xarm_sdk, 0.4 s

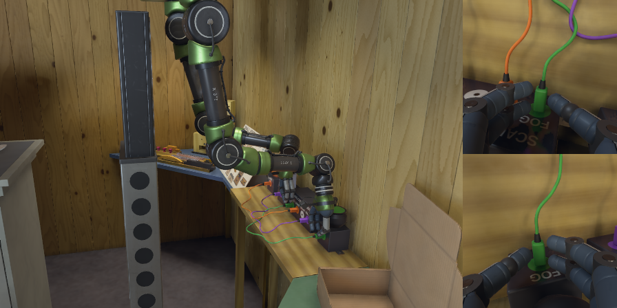R 479 -236 894, 0 24 -97, -1 97 24, 16, tips 0 -17 145, 12 16 147, -12 16 147. L 478 46 894, 1 -24 -97, -1 97 -24, 16, tips 0 17 145, 12 -16 147, -12 -16 147. Base. Camera -125 -1314 1516, 25 93 -28, 97 -25 1
right.set_servo_cartesian([478.8, -236.3, 894.5, 166.0, 0.3, -179.6])
right.set_gripper_position(109)
right.move_thumb(0.0, -17.4, 144.8)
right.move_index(11.5, 15.9, 146.6)
right.move_middle(-11.5, 15.7, 146.9)
left.set_servo_cartesian([478.0, 45.9, 893.8, -166.0, 0.6, -179.3])
left.set_gripper_position(109)
left.move_thumb(0.0, 17.2, 144.8)
left.move_index(11.5, -15.9, 146.8)
left.move_middle(-11.5, -16.2, 146.8)
base.move(0.0, 0.0, 0.0)

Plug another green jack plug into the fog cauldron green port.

right.set_servo_cartesian([424.7, -238.1, 934.7, 166.0, 0.2, -179.6])
right.set_gripper_position(173)
right.move_thumb(0.0, -21.1, 144.9)
right.move_index(11.5, 20.9, 146.7)
right.move_middle(-11.5, 20.7, 146.9)
left.set_servo_cartesian([424.6, 48.1, 934.3, -166.0, 0.5, -179.3])
left.set_gripper_position(172)
left.move_thumb(0.0, 21.0, 144.9)
left.move_index(11.5, -20.9, 146.9)
left.move_middle(-11.5, -21.2, 146.9)
base.move(-0.2, 0.0, 0.0)
